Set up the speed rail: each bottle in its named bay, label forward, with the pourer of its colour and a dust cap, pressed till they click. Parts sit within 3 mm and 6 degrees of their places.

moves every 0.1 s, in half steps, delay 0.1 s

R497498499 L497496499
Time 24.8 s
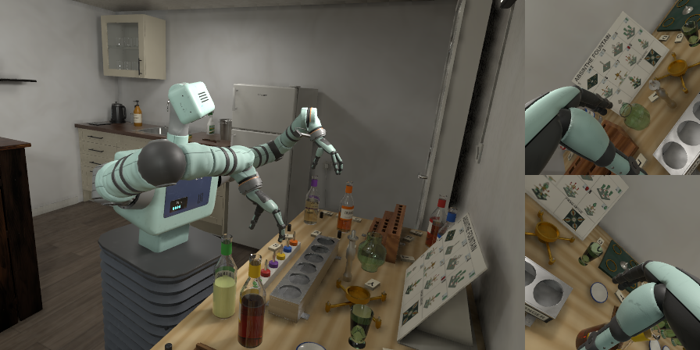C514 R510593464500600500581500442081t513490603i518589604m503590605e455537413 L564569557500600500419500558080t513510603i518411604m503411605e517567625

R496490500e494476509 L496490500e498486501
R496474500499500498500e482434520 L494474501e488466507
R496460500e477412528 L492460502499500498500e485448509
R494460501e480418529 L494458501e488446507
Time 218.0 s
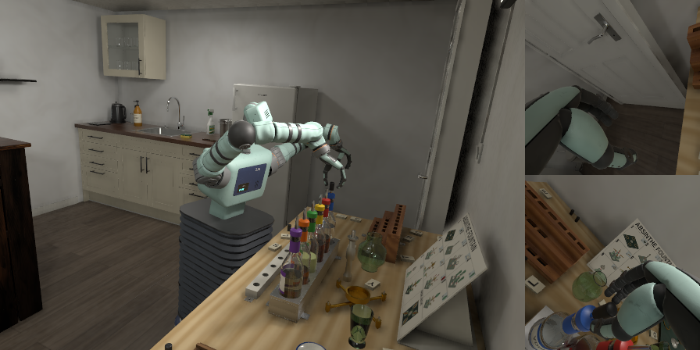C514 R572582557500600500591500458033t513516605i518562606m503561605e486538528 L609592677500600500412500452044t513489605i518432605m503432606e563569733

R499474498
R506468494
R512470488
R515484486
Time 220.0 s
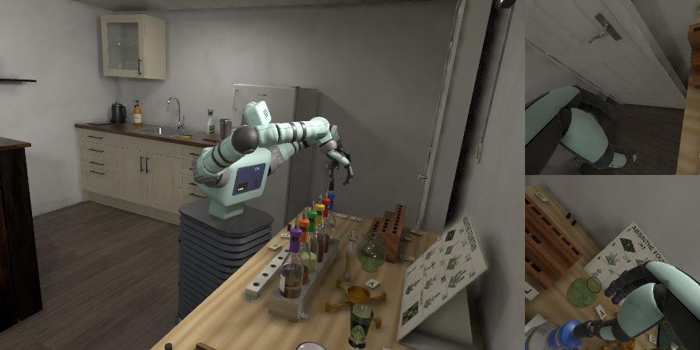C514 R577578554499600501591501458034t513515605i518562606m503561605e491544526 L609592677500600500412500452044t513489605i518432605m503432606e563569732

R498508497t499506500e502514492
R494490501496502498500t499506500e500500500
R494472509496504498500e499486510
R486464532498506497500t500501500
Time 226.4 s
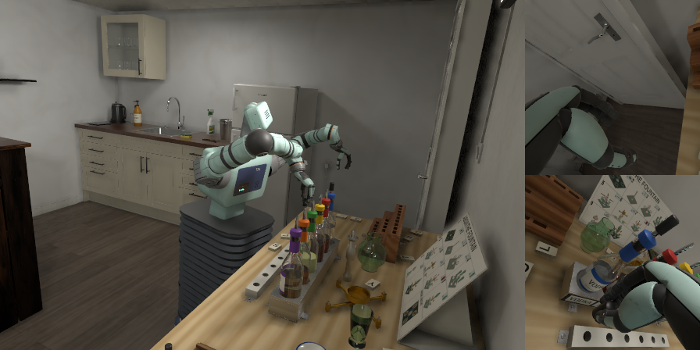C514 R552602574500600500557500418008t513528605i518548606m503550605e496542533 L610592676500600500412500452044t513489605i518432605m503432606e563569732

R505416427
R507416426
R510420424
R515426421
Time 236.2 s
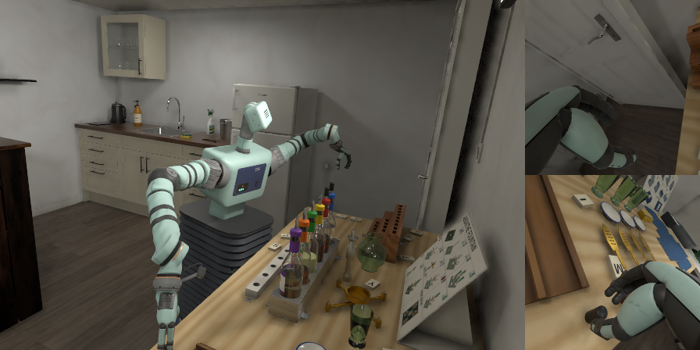C514 R457648418501600500509500400028t513519604i518560605m503560605e429576505 L609592676500600500412500452044t513489605i518432605m503432606e563569733

Rt500504500i500495500m500496500
Rt500504500i500495500m500496500
Rt500504500i500495500m500496500
R498498501t500504500i500495500m500496500
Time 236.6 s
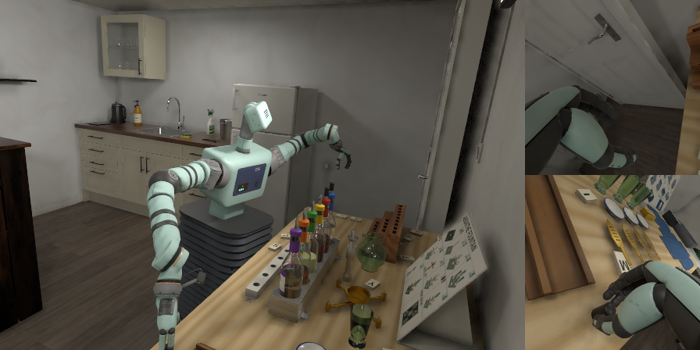C514 R457649418501600500509500400019t513524604i518554605m503555605e429576505 L609592676500600500412500452044t513489605i518432605m503432606e563569733

Rt500504500i500495500m500496500
R499496503t500504500i500495500m500495500
Rt500504500i500495500m500495500
Rt500501500i500499500m501500500
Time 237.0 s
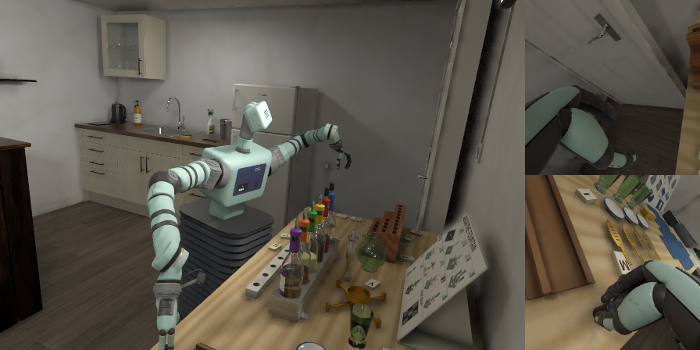C514 R457649418501600500509500400011t513527605i518549606m503551605e429576505 L609592676500600500412500452044t513489605i518432605m503432606e563569733

Rt500506498i499497498m501500499
Rt501510496i499495497m500498498
hold
R500496504t501509497i500494498m500496498
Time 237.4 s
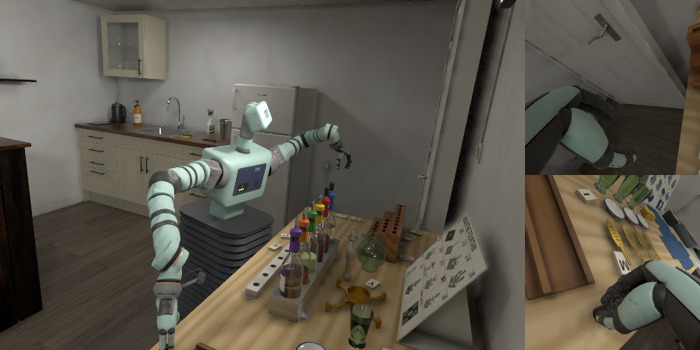C514 R457649418501600500509500400008t513529604i518548605m503551605e429576505 L609592676500600500412500452044t513489605i518432605m503432606e563569733

Ri500495499
Rm501495499
hold
hold
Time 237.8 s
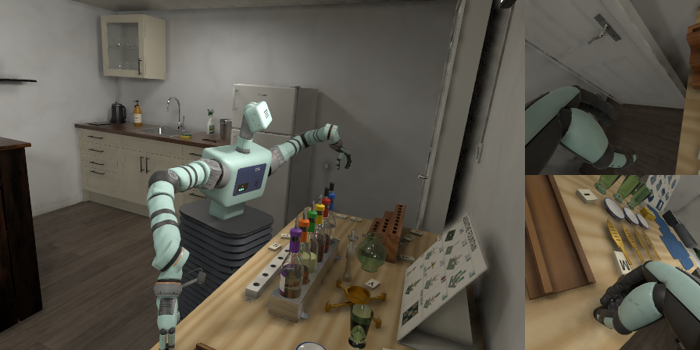C514 R457649418501600500509500400008t513529604i518547605m503551605e429576505 L609592676500600500412500452044t513489605i518432605m503432606e563569733

R499482503
R502464503m500495497
R516444511t500509497i499495498
R532430523
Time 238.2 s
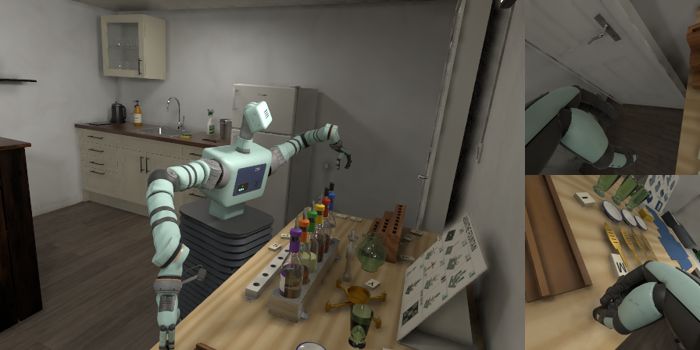C514 R458644419501600500509500400007t513529604i518547605m503551605e428573506 L609592676500600500412500452044t513489605i518432605m503432606e563569733

R545418531
R553414538
R560416541
R561418543501500502500
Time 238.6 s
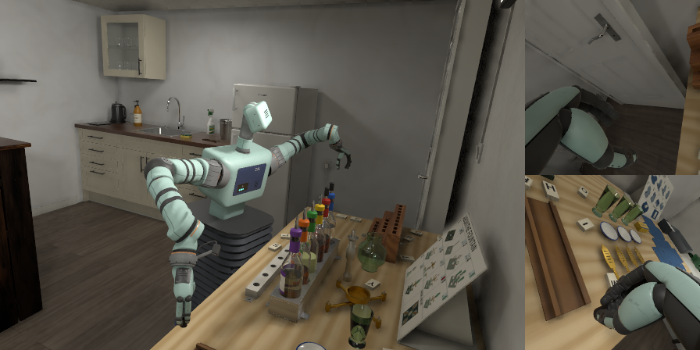C514 R468627425501600500509500400007t513529604i518547605m503551605e424565509 L609592676500600500412500452044t513489605i518432605m503432606e563569733

R562420544
R563422546
R563422546e520472502
R561422547e526470501
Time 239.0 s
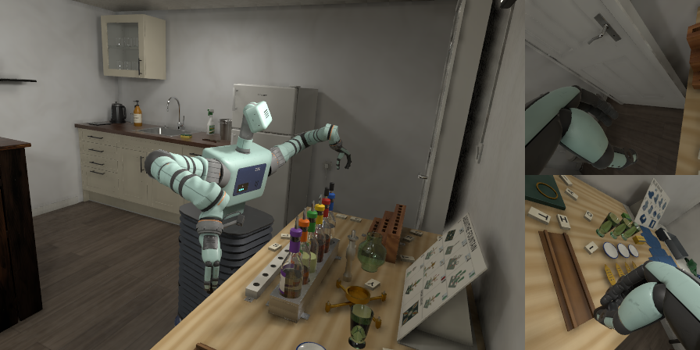C514 R482610435500600500509500400007t513529604i518547605m503551605e426560510 L609592676500600500412500452044t513489605i518432605m503432606e563569733

R562424549e531472500
R562426549
R564426548
R565426550
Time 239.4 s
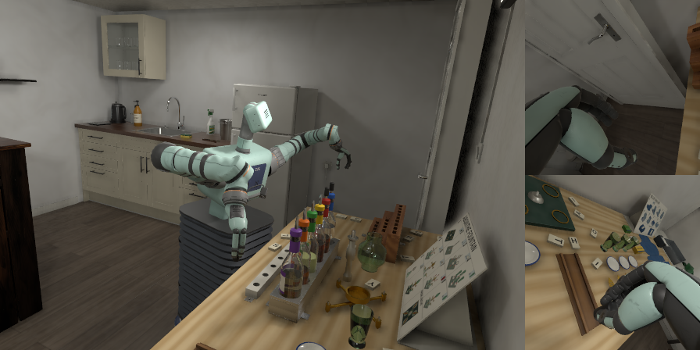C514 R497594445500600500509500400007t513529604i518547605m503551605e433554510 L609592676500600500412500452044t513489605i518432605m503432606e563569733

R568428550
R569432552
R571438553
R574446553
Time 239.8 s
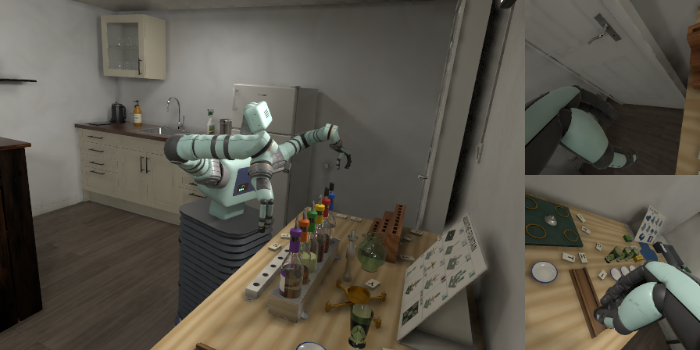C514 R514577457500600500509500400007t513529604i518547605m503551605e444546511 L609592676500600500412500452044t513489605i518432605m503432606e563569733

R573462552
R569476545
R552494532
R532504518
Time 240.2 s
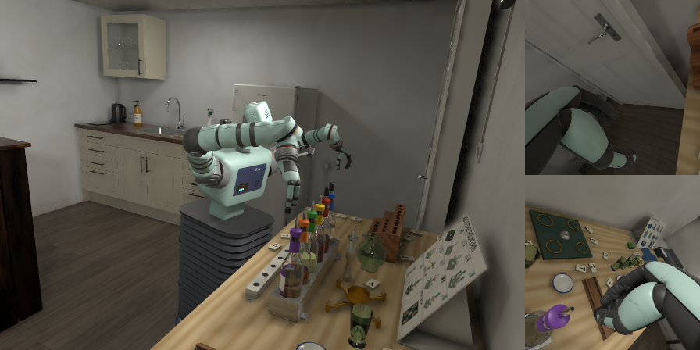C514 R528572466499600500509500400007t513529604i518547605m503551605e457542514 L609592676500600500412500452044t513489605i518432605m503432606e563569733

R512504509
hold
hold
R497498499
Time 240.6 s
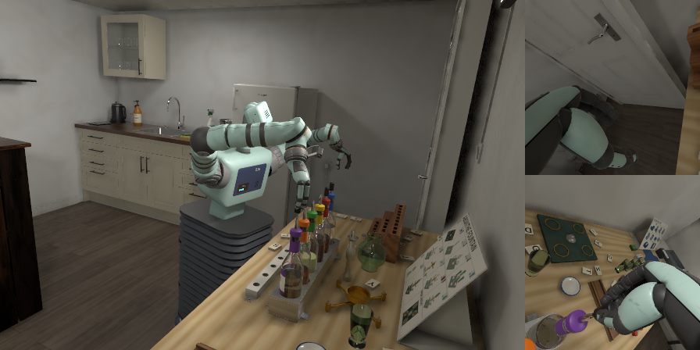C514 R531573468500600500509500400007t513529604i518547605m503551605e458542514 L609592676500600500412500452044t513489605i518432605m503432606e563569733

R497500499
R500506500
R502510499
R500514500
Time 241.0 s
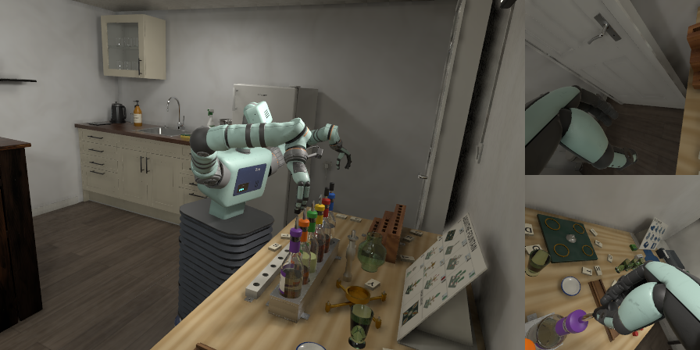C514 R532574468500600500509500400007t513529604i518547605m503551605e458543514 L609592676500600500412500452044t513489605i518432605m503432606e563569733

R498516501
R497520499
R496524500
R496522500
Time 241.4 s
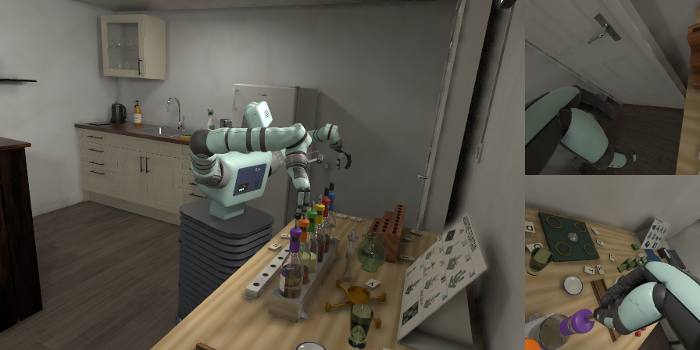C514 R532579468500600500509500400007t513529604i518547605m503551605e458545512 L609592676500600500412500452044t513489605i518432605m503432606e563569733

R498516501t500507498i500497499
R498508501t500502500i500499500m500499500
Rt500499500i500501500m500501500
Rt500499500i500501500m500502500
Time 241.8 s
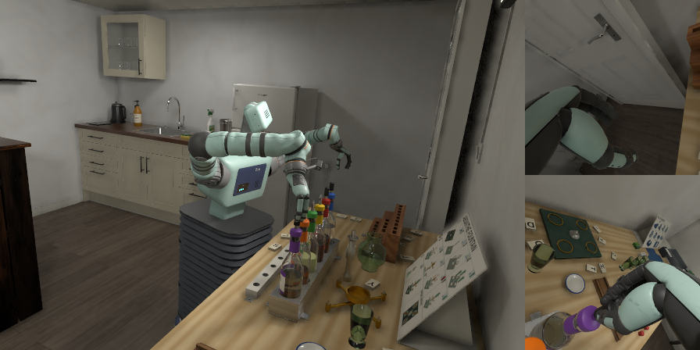C514 R532582468500600500509500400009t513528604i518547605m503551605e457546512 L609592677500600500412500452044t513489605i518432605m503432606e563569733

Rt500499500i500502500m500502500
Rt500498500i500503500m500503500
Rt500494500i500508500m500506500
Rt500490500i500512500m500508500
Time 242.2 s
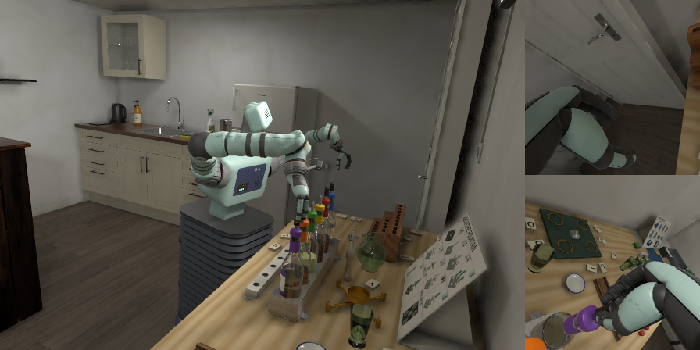C514 R532583467500600500509500400014t513526604i518550605m503554605e457546512 L609592676500600500412500452044t513489605i518432605m503432606e563569733

Rt500493500
hold
Rt500498500
Ri500501500
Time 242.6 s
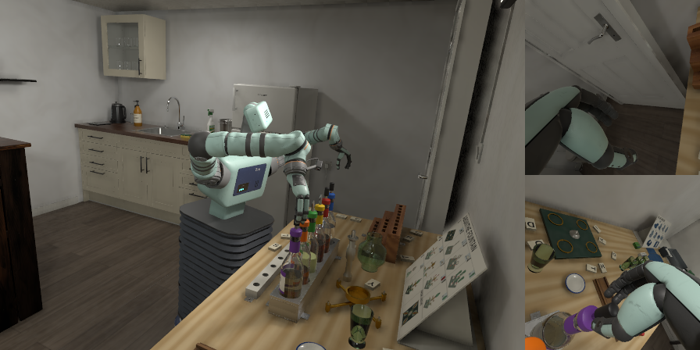C514 R532582468500600500509500400031t512518604i518561605m503561605e457546512 L609592676500600500412500452044t513489605i518432605m503432606e563569733

hold
R497486499
R495474496
R496470489
R496472481
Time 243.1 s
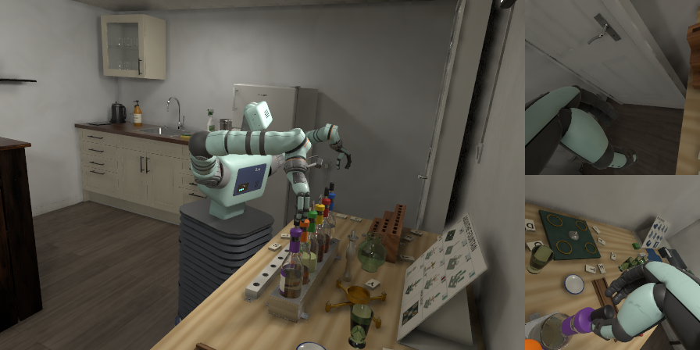C514 R531578466500600500509500400032t512517604i518561605m503561605e458545513 L609592676500600500412500452044t513489605i518432605m503432606e563569733

R494482475
R494496475
R495506484
R496512493
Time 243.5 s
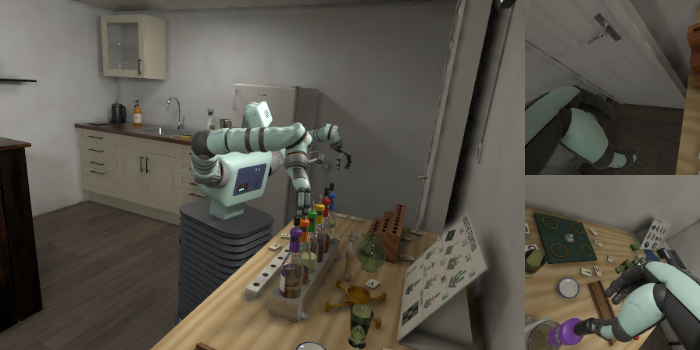C514 R531577462500600500509500400032t512517604i518561605m503561605e460545512 L609592676500600500412500452044t513489605i518432605m503432606e563569733

R498514497
R500520496
R499526491
R498530489
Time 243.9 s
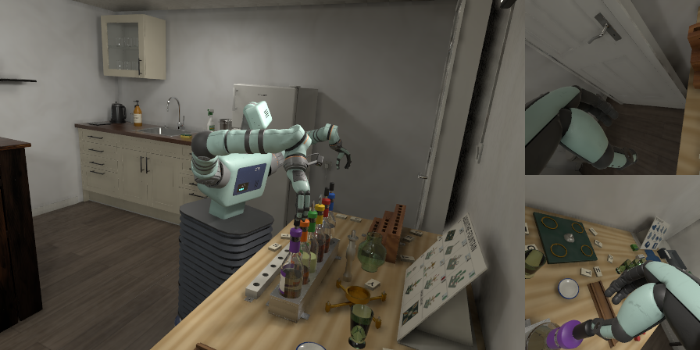C514 R531578461500600500509500400031t513517604i518561605m503561605e460546512 L609592677500600500412500452044t513489605i518432605m503432606e563569733

R498530489t500500501
L500496493502500499500
Rt500499502
R498530489
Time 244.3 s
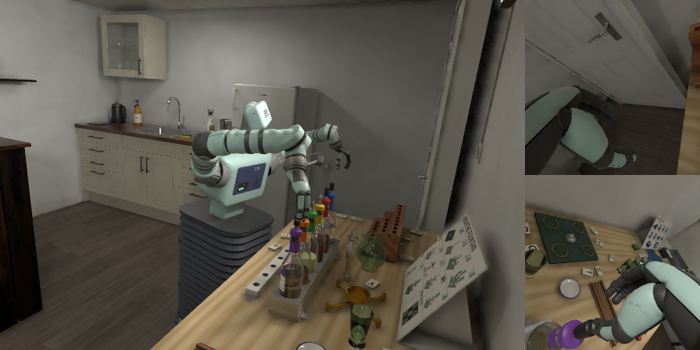C514 R531578461501600501509501400031t513517603i518561605m503561605e461546512 L609592678500600500412500452044t513489605i518432605m503432606e564569732

R498528489 L499496491t500496500i500503500m500504500
R499520494 L503498489500506500500t500494500i500505500m500506500
R498506497 L505502485500512500500i500505500
R496484498 L506510480500520500500t500498500i500502500m500502500
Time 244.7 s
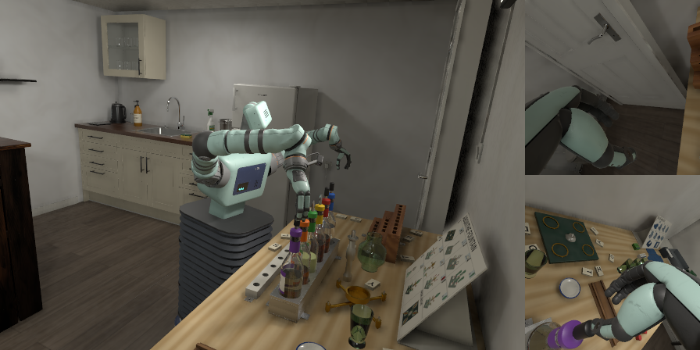C514 R531578461500600502509502400032t513517605i518561605m503561605e461546512 L610593676500600500411500455036t513485605i518435605m503437606e564570732

R497462502t499500501 L508516479500528500500t500492499i500505499m500503499
R497452507496500500500 L508520481500534500500t500498500i500502500m500501500
R495462508496500500500t500501499 L506524482499538498500t500501500
R496478505 L505526478499538498500t500503500m500499500
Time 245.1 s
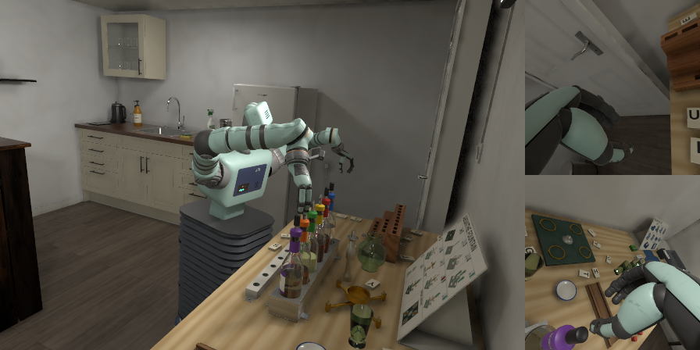C514 R531571461499600500509500400032t512516606i518561605m503561605e461543514 L612597671500600501403500476029t513481604i518439605m503439605e564576734

L505528474500538500500
L504528472498538501500e499522505
L502528476498538501500e496520505
L498530478500538500500
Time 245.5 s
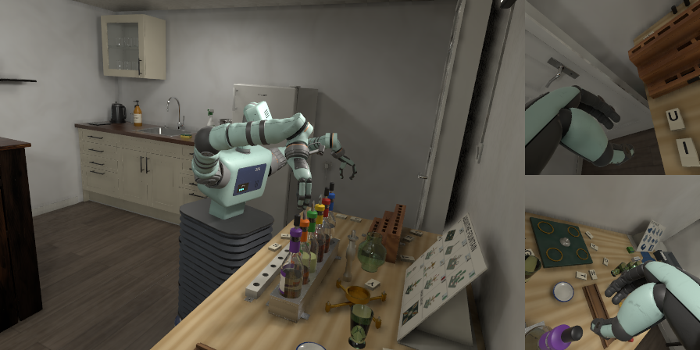C514 R531570461499600499509499400031t513517604i518561605m503561605e462542514 L614604666500600500400500504032t513483604i518439605m503438605e564580735

L494530478499538498500
L490530480499538498500
L486530480498538501500
L482530483498538501500
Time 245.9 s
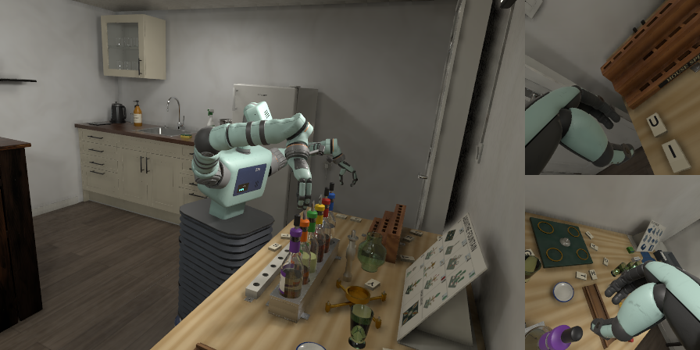C514 R531570461499600499509499400031t513517604i518561605m503561605e462542514 L612612660500600500407500536032t513483604i518439605m503438605e562587736

L481530484500538500500
L477530486500538500500
L474528488500538500500
L472526489500538500500
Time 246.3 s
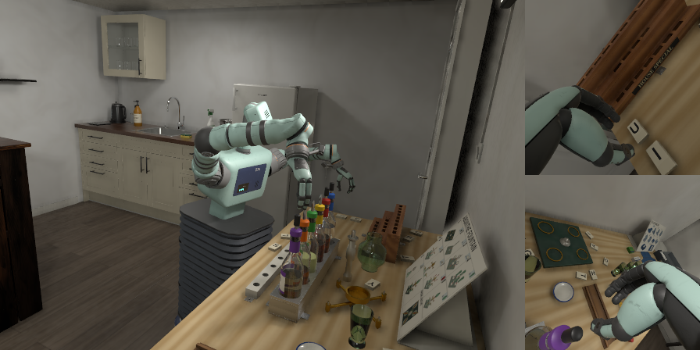C514 R531570461499600499509499400031t513517604i518561605m503561605e462542514 L609619657501600500419500559032t513483604i518439605m503438605e560595737

L472526491498538501500
L470524493498538501500
L466524495500538500500e489538497
L466522497500538500500
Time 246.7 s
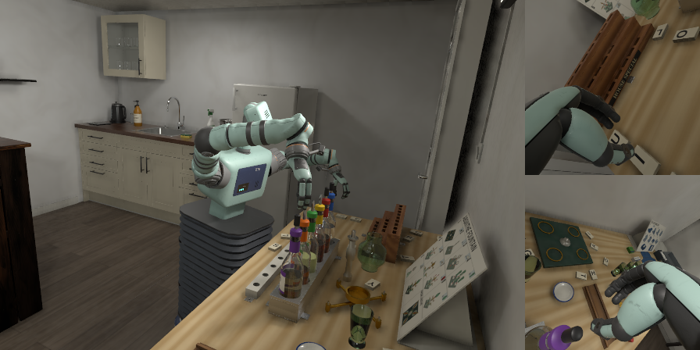C514 R531570461499600499509499400031t513517604i518561605m503561605e462542514 L603625655501600500439500579032t513483604i518439605m503438605e557603737

L466520497500538500500
L465520500501538502500
L463520501501538502500
L463518501500538500500
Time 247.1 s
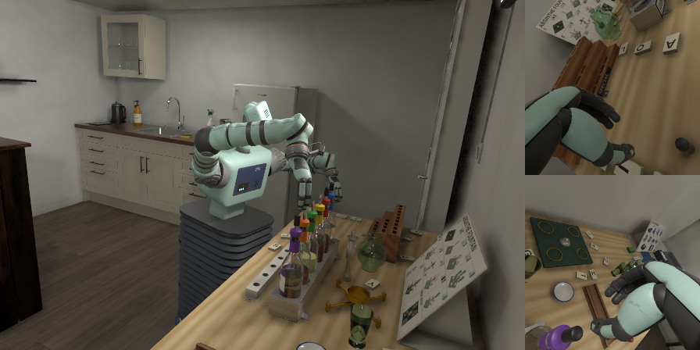C514 R531570461499600499509499400031t513517604i518561605m503561605e462542514 L595630655500600500465500594032t513483604i518439605m503438605e554609738

L464516503500538500500
L465514505500536500500
L467512504500532500500
L476508503501524502500e501510497
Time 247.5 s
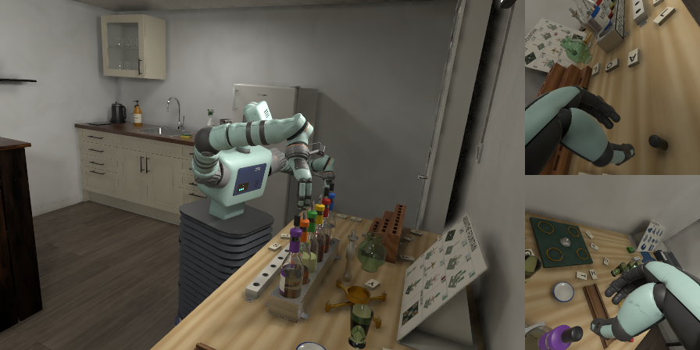C514 R531570461499600499509499400031t513517604i518561605m503561605e462542514 L588634655501600500492500600032t513483604i518439605m503438605e551612738

L483504503501516502500
hold
hold
L498498501500500500500
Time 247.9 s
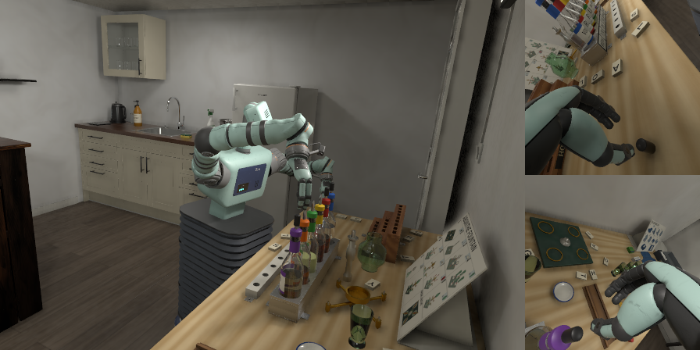C514 R531570461499600499509499400031t513517604i518561605m503561605e462542514 L585636656500600500502500600032t513483604i518439605m503438605e551613738

hold
hold
hold
R496498500
R495500499
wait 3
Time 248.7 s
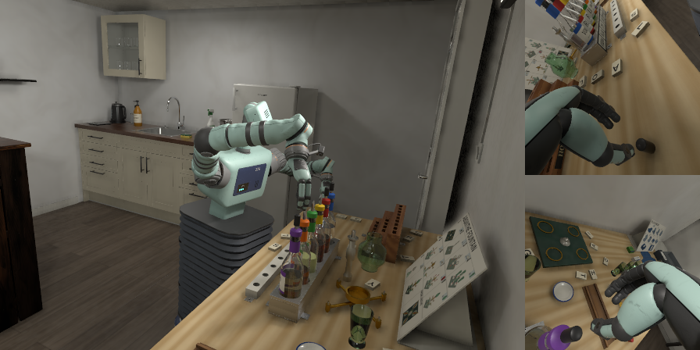C514 R531570461499600499509499400031t513517604i518561605m503561605e461543514 L585636656500600500502500600032t513483604i518439605m503438605e551613738

L498510504
L497526507
L497542507
L496548505t500497500i500503500m500503500
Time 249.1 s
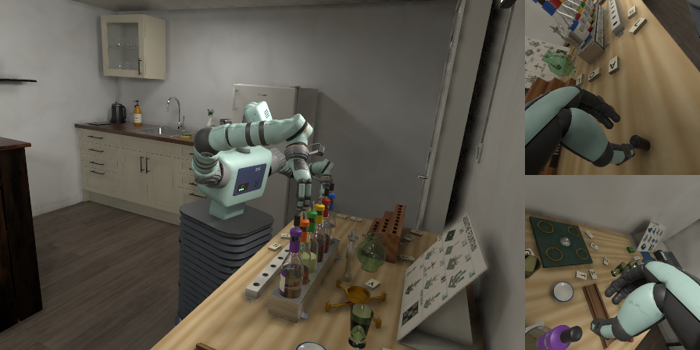C514 R531570461499600499509499400031t513517604i518561605m503561605e461543514 L585642657500600500502500600032t513483604i518439605m503438605e548616737

L498540504t500495500i500505500m500505500
L498528501i500505500m500505500
L497514499t500496500i500505500m500505500
Lt500496500i500505500m500505500
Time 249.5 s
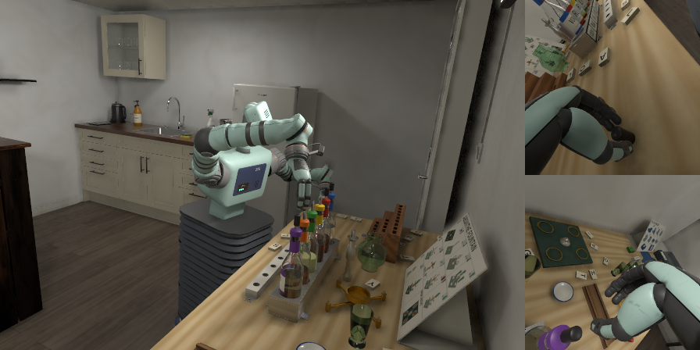C514 R531570461499600499509499400031t513517604i518561605m503561605e461543514 L585649657500600500502500600022t513478604i518444605m503444605e545621736

Li500505500m500505500
Lt500496500i500506500m500505500
Lt500496500i500506500m500505500
L498496501t500496500i500506500m500505500
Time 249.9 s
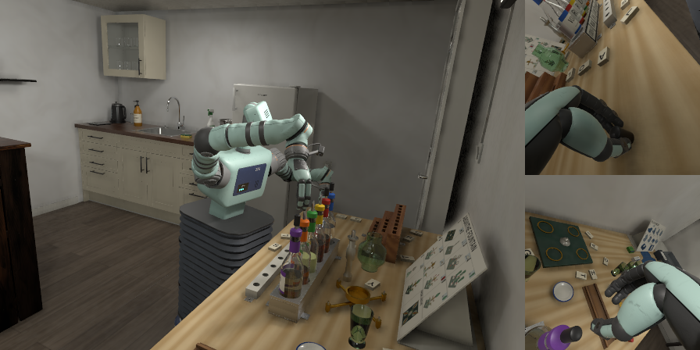C514 R531570461499600499509499400031t513517604i518561605m503561605e461543514 L585649657500600500502500600012t513475605i518450606m503450606e545621736

Lt500501500i500501500m500506500
Lt500497499i500503499m500501499
L498496501t501492498i500505498m500501499
L498482501t501487496i500507497m500501498e506498499
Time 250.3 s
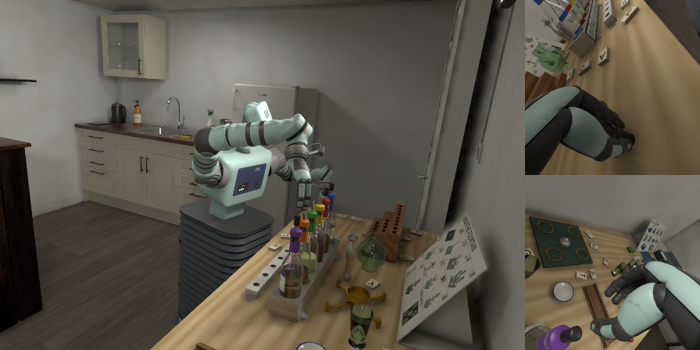C514 R531570461499600499509499400031t513517604i518561605m503561605e461543514 L585649657500600500502500600011t513476605i518452606m503452606e545621737

L498466497t501490498i500506498
L502448480m500503498
L504432460
L503422442
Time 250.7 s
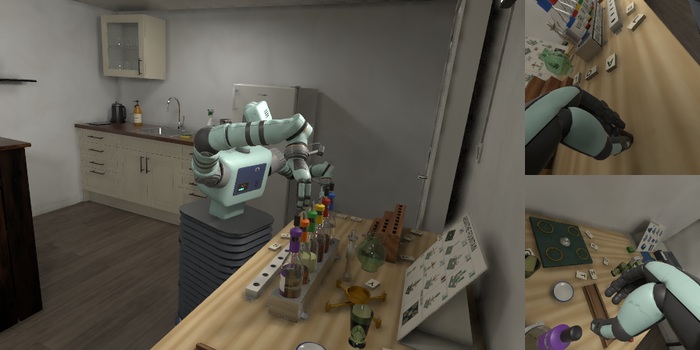C514 R531570461499600499509499400031t513517604i518561605m503561605e461542514 L586638652500600501502499600009t513474605i519453606m503451605e554614736

L500420430t501491497i499506498
L497422425t501490497i499507498m501504499
R497496502 L495424421t501489496i499507497e584418449
L488426418t501489497e574402444
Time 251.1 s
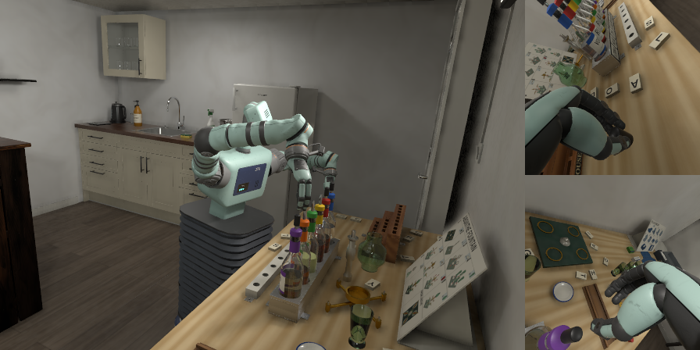C514 R531570461499600499509499400031t513517604i518561605m503561605e461542514 L585622636500600501502499600008t513473604i518453606m504451606e573596727

L485430420m500505498e553372445
L487442436e529378452
L490456452e521428462
L491464461e533492462
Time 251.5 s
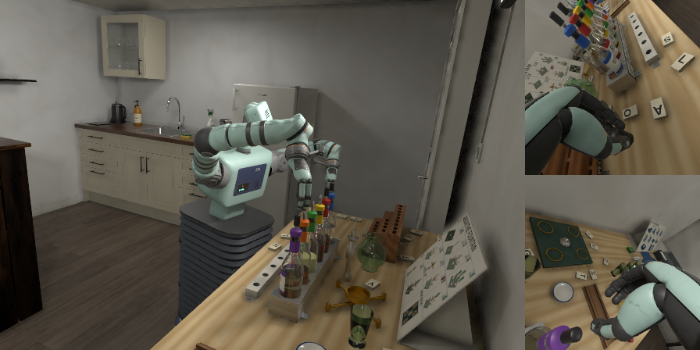C514 R531570461499600499509499400031t513517604i518561605m503561605e461542514 L583610621500600501502499600008t513473604i518454605m503451606e581572717

L490462460
L485450441t501493498i499504499m500504498
L478438425
L472432414
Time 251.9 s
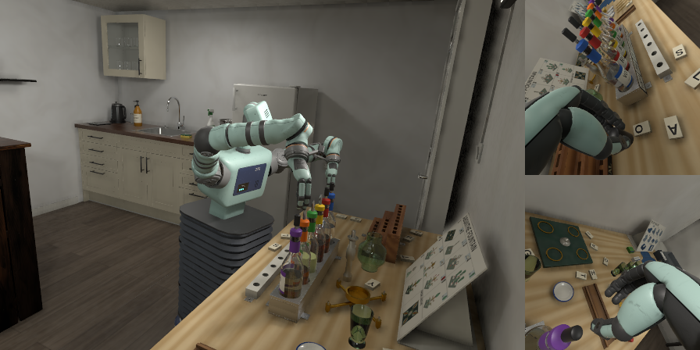C514 R531570461499600499509499400031t513517604i518561605m503561605e461542514 L580600609500600501502499600008t513473604i518453605m503451605e593578700

L467430415
L466432416t500491497i499506498m501504498
L466436416t500490497
L467440415t500489497i499507498m501505498
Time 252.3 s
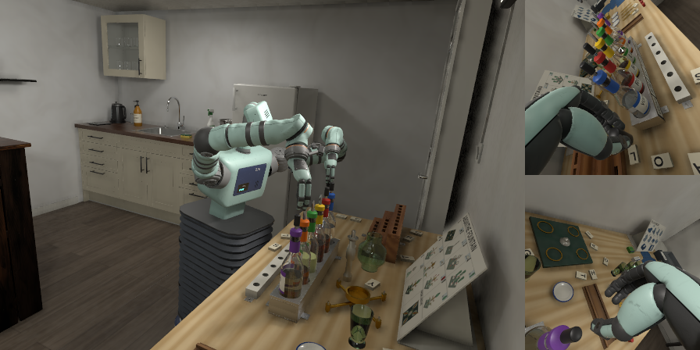C514 R531570461499600499509499400031t513517604i518561605m503561605e461542514 L572584587500600501502499600008t513473604i517453605m503451605e600572674

L466442413
L465446411
L467450410e478474394
L468454407
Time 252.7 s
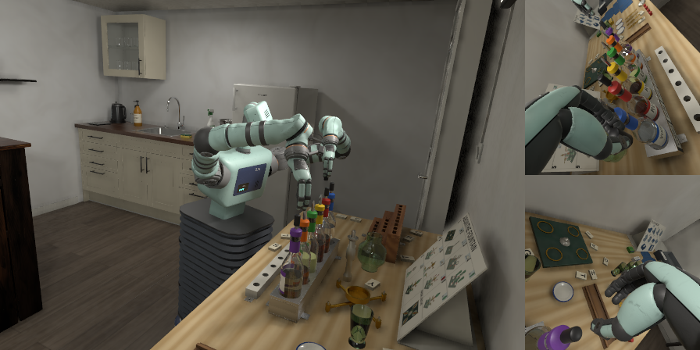C514 R531570461499600499509499400031t513517604i518561605m503561605e461542514 L566575570500600502502498600008t513473604i517453606m504451605e597564651

L467460406
L467466403
L471474401
L474486399
